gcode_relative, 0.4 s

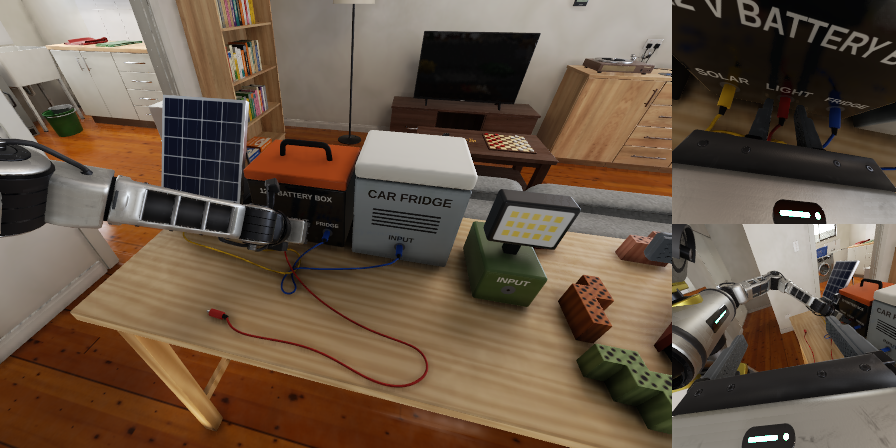R 263 -170 354, 10 99 -7, 99 -10 -5, 110. L 598 247 53, 74 1 -68, 1 -100 0, 30. Base. Camera 123 22 489, 76 20 -62, 25 -97 0

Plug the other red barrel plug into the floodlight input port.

T2 G91 G1 X-20.0 Y0.1 Z27.1 A0.0 B0.1 C0.5 S36.4
